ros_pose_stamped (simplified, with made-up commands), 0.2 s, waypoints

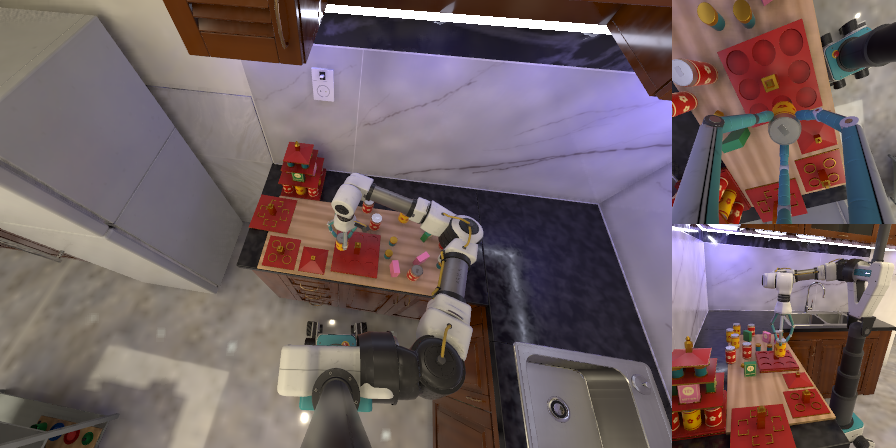R 471 -23 168, -1 0 -100, -55 83 1, 45, tips 0 -24 199, 22 13 199, -32 19 199. Base. Camera 42 -4 1135, 46 1 -89, 2 -100 0
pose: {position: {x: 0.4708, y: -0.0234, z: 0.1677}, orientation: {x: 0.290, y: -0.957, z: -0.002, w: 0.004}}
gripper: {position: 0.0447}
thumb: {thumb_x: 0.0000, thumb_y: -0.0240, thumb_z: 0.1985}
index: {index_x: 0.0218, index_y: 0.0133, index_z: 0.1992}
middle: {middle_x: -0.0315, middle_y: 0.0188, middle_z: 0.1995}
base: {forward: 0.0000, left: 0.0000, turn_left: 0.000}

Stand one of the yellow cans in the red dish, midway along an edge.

pose: {position: {x: 0.4701, y: -0.0235, z: 0.1276}, orientation: {x: 0.298, y: -0.954, z: -0.002, w: 0.003}}
gripper: {position: 0.0301}
thumb: {thumb_x: 0.0000, thumb_y: -0.0055, thumb_z: 0.1929}
index: {index_x: -0.0052, index_y: 0.0003, index_z: 0.1893}
middle: {middle_x: -0.0026, middle_y: 0.0028, middle_z: 0.1905}
base: {forward: -0.0001, left: 0.0000, turn_left: 0.000}
